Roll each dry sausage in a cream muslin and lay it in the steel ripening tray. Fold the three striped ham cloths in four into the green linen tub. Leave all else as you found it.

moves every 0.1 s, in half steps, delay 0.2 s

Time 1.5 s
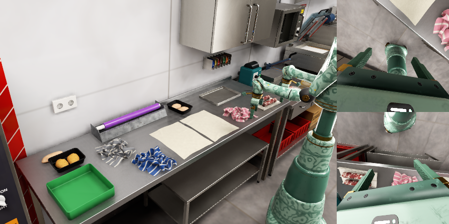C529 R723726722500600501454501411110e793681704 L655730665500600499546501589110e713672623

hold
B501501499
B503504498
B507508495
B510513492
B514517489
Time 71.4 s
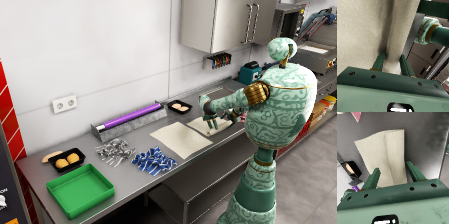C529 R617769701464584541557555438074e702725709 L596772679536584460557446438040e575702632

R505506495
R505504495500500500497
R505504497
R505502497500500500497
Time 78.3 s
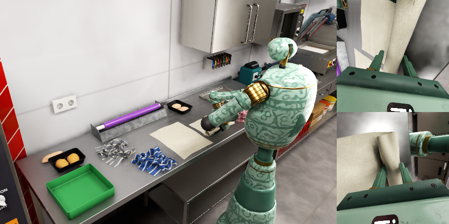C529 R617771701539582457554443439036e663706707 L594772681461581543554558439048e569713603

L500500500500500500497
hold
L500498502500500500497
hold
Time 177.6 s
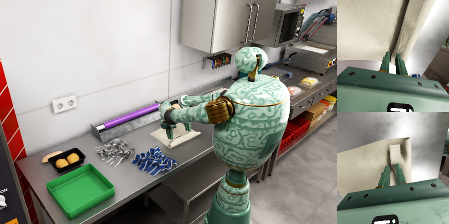C529 R548770673517597481564474428016e605698664 L516770644518597481564474428016e515693587

R490502510507500506500 L490500510507500506500
R487500512507500508500 L489500512509500508500
R487500512509500508500 L487500514509500508500
R491500512509500508503 L489500512509500508503
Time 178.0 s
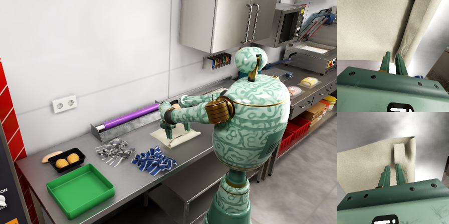C529 R546770675514598485565480427016e605698664 L514771647515598484565479427016e515693587

R492500511509500508500 L492498511509500508500
R494496509509500508500 L492496507509500508500
R497484505511500508500 L495484503511500508500
R497472504510500510504 L497474504511500508504
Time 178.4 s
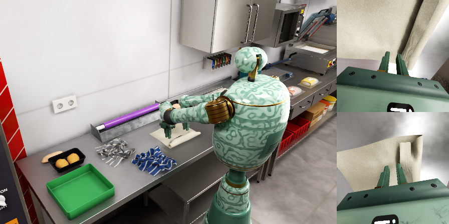C529 R544771678509599490566486426019e607698666 L512771649510599490566486426019e514693586

R498470502510500510500 L498470502508500510500
R500472500509500508506 L502472500509500508506
R502476490509500508500 L509476496511500508500
R506478483511500508506 L516480491511500508506
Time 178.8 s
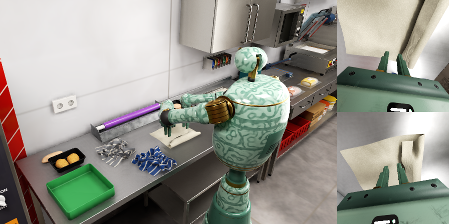C529 R543767679502600497567496426023e612699670 L511767650504600497567495426023e510691582

R509482475511500508500 L523482486509500508500e478488477
R512484470509500508506 L528484485509500508506
R512490472509500508500 L528490485509500508500
R512494474509500508505 L526494485509500508506
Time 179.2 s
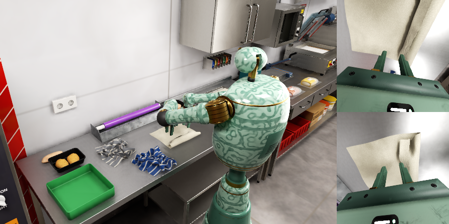C529 R543762676495600505567507426035e618700674 L514762649496600505567506426035e505689576

R509498477509500508500 L523496486509500508500
R510498480509500508506 L521498488509500508505
R510500480509500508500 L519500488509500508500
R510500482511500508505 L517502487509500508505
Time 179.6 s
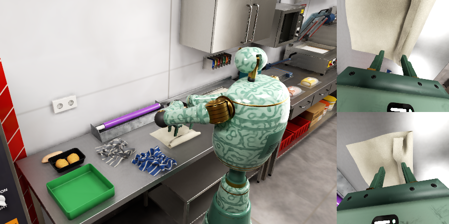C529 R546760670490599512566516426046e623702675 L519760646490599512566515427047e502689572

R508502483509500508500 L517502489509500508500
R508502483509500508505 L517502489509500508505
R508504483509500508500 L516504491509500508500
R507504485509500508504 L514504491507500508504
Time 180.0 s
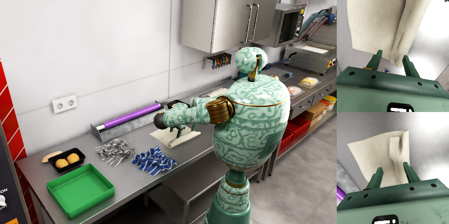C529 R547760667484597518565524428057e626705675 L522760644485597517565523428057e502690570

R507504485507500508500 L512506490507500508500
R509506486507500508504 L512508490507500508504
R507506487507500506500 L512508490507500506500
R506508489507500506500 L512506492507500506500
